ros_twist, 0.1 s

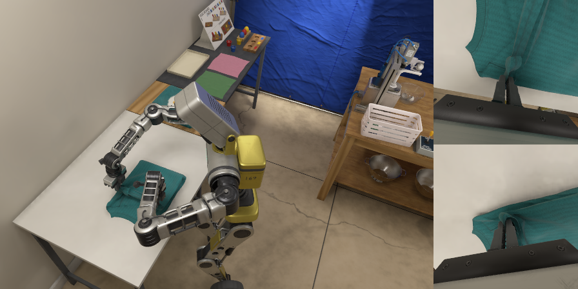R 537 -74 78, 6 -3 -100, -47 -88 0, 4. L 346 32 79, 4 -2 -100, -48 -88 0, 5. Base. Camera 174 878 1385, -8 -68 -73, -100 7 4

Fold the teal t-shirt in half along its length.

right_twist: {linear: {x: 0.007, y: 0.007, z: -0.016}, angular: {x: 0.00, y: 0.00, z: 0.00}}
right_gripper: {position: 0.000}
left_twist: {linear: {x: 0.005, y: 0.010, z: -0.016}, angular: {x: 0.00, y: 0.00, z: 0.00}}
left_gripper: {position: 0.000}
cmd_vel: {linear: {x: 0.000, y: 0.000}, angular: {z: 0.00}}
